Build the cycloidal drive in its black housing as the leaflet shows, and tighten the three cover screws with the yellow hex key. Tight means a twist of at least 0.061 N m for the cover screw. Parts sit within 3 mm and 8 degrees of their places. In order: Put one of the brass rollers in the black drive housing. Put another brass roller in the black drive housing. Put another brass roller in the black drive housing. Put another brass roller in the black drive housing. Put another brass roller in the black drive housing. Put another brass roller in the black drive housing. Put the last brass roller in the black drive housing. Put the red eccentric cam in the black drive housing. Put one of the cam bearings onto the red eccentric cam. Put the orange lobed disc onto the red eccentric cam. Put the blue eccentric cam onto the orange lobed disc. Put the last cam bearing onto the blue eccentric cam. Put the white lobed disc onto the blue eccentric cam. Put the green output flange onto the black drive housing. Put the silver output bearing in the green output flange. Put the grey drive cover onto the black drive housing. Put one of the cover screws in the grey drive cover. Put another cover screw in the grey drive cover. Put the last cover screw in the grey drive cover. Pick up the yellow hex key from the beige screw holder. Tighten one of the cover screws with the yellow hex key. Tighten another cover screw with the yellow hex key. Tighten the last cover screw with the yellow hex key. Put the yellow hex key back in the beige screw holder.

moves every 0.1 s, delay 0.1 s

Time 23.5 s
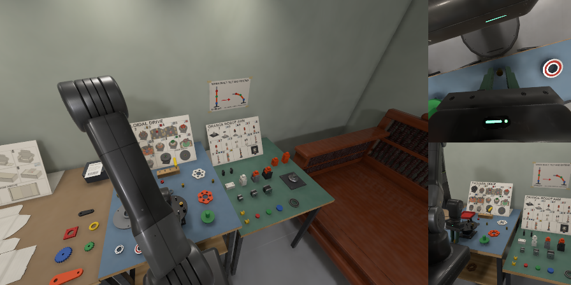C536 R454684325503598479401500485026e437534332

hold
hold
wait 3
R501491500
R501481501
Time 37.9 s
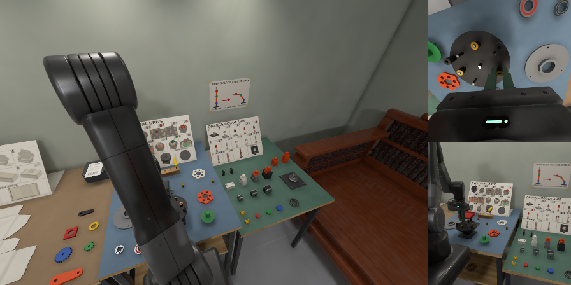C536 R440663356499600500401499484013e451521316

R500505500
R500505500
R500503499
hold
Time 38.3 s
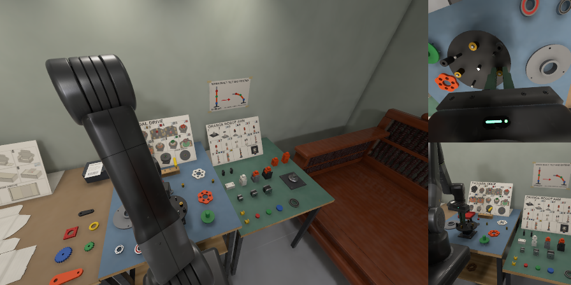C536 R440666356500600500401499484013e450523318

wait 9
R500500499500500500513
hold
hold
hold
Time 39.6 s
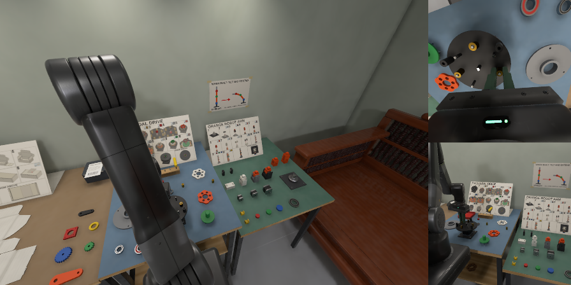C536 R440666355500600500401500484023e449523318

R501499500
hold
hold
R500498500
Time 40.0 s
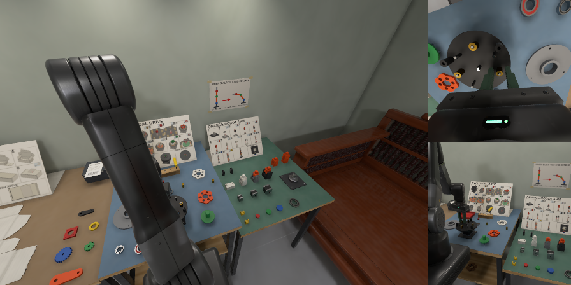C536 R440666356500600500401500484026e449523318

R500492500
R501485501
R504479510
R508478521
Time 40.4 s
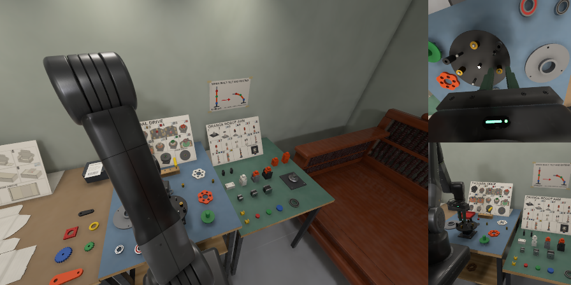C536 R440662356500600500401500484026e452521315

R513487535
R517498545
R518507550
R518513550
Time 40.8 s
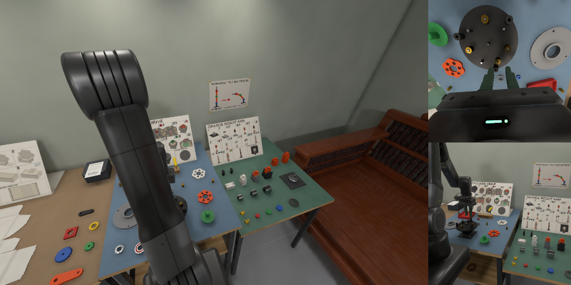C536 R445657370499600500401499484026e456521319

R518519548
R517523546
R515526540
R512528531
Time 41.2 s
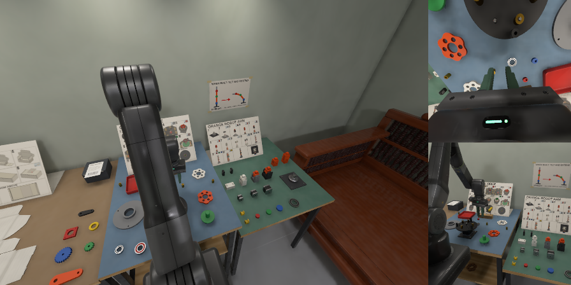C536 R453664391499600499401499484026e457531337

R507523518
R502516507
R500508501
hold
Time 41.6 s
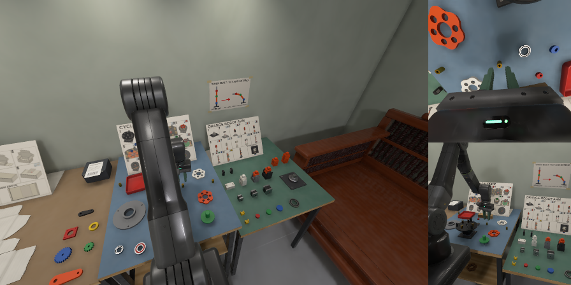C536 R456674400499600499401499484026e457539348

hold
hold
hold
R500506498
R500512497500500499500
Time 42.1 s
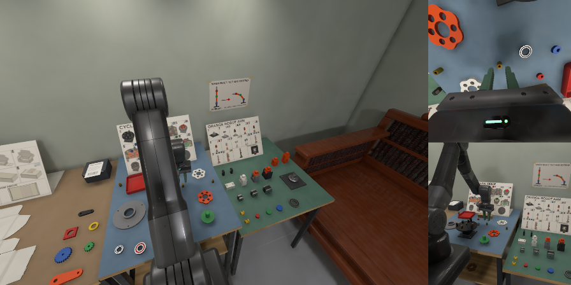C536 R456675400500600500401500484026e456539349

R500515498
R500515499
R500511499501500500500
R501507499
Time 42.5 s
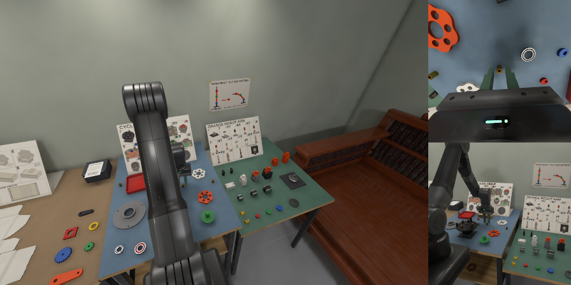C536 R456681400501600500401500484026e455543352

R500503499
R500501499
hold
hold
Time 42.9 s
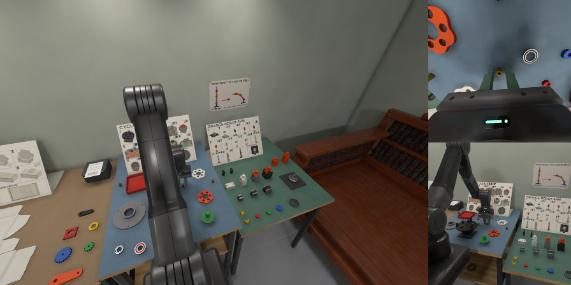C536 R456683399501600500401501484026e454544353

R501499499500500500474
hold
hold
hold
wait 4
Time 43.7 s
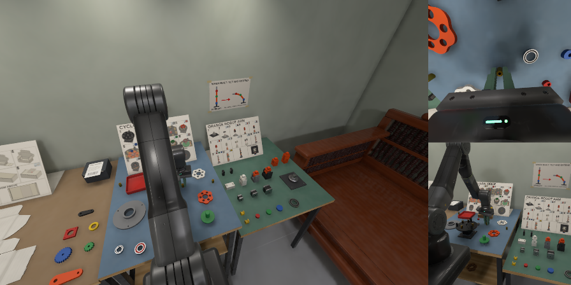C536 R456683399501600500401501484013e454544353

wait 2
R500491498
R500482495
R500471484
R500464473
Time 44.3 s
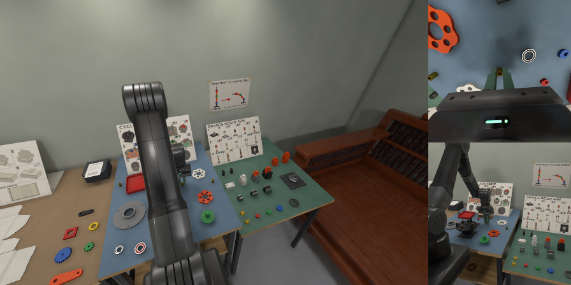C536 R456680399501600500401501484013e455542351

R499462463
R499464457
R499466454
R500469455
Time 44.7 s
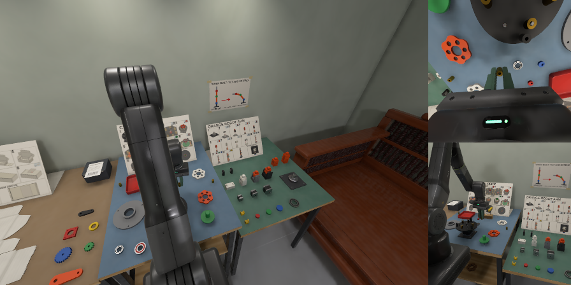C536 R456664384501600501401501484013e458528333

R500478460
R500489467
R500501480
R500509491
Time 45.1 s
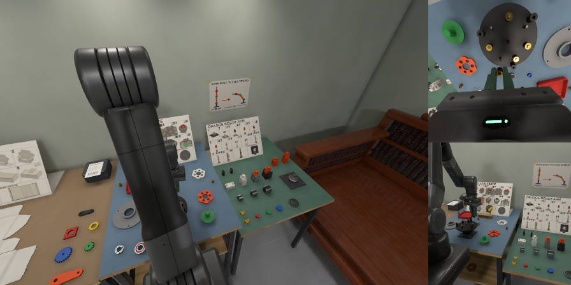C536 R455655367501600501401501484013e462519316

R500509497
hold
hold
hold
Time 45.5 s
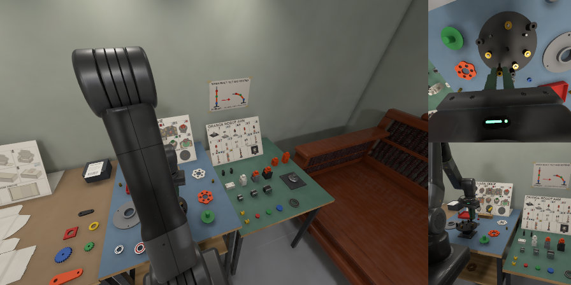C536 R455658365501600500401501484013e461520317

R501501499
R501503499
R500504499
R500505499
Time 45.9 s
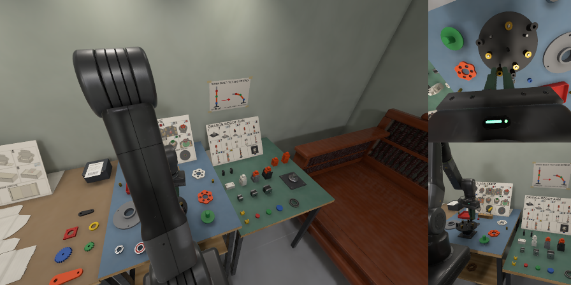C536 R455659365501600500401501484013e460520318

R500505499
R501505499
R501504499
R500504500
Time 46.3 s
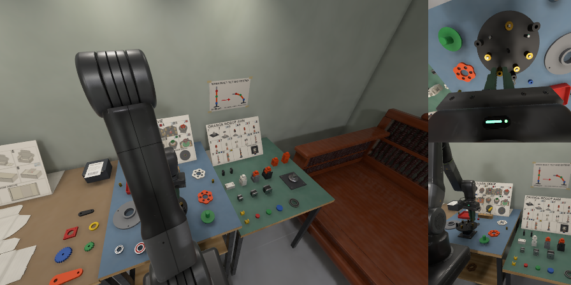C536 R455661365501600500401501484013e459521320

R500505500
R500505500
R501505500
R501505500
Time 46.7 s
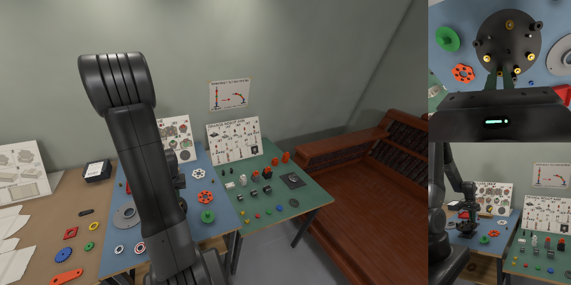C536 R455663365501600500401501484013e458522322

R501505500
R500504500
R500503500
R501502500
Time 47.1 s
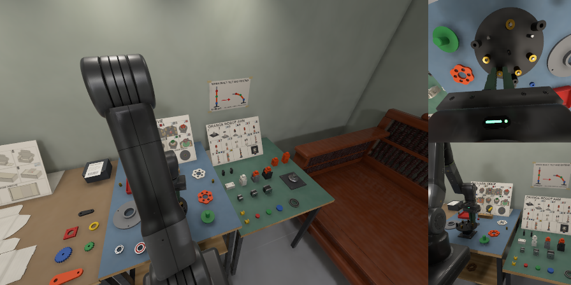C536 R455665365501600500401501484013e457523324

hold
hold
R500500500
hold
hold
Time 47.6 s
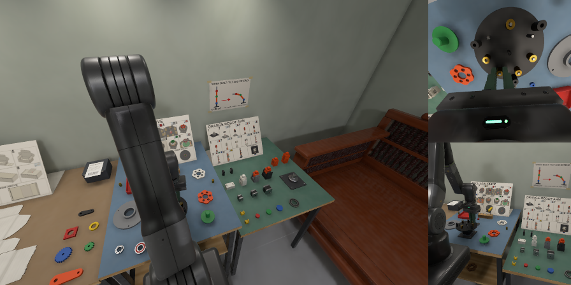C536 R455665365501600500401501484013e457524325

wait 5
R500500500500500500513
hold
hold
hold
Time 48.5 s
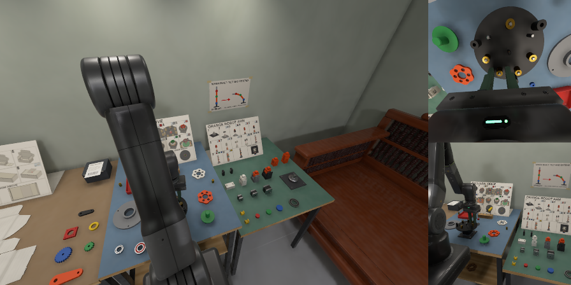C536 R455665365501600500401501484026e457524325

hold
hold
R501492499
R503484500
R508479506
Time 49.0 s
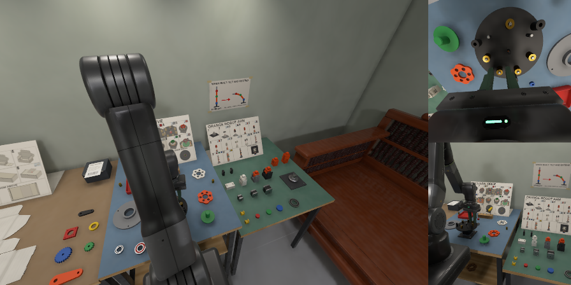C536 R456663365501600500401501484026e458523323

R515481514
R525492525
R533504533
R537511538
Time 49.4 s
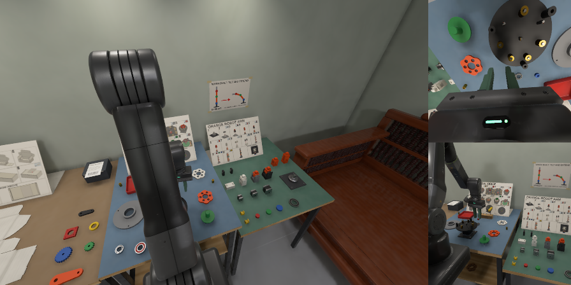C536 R464658373500600500401500484026e463521322

R538512538500500500500
R538512537
R537512537
R537512538
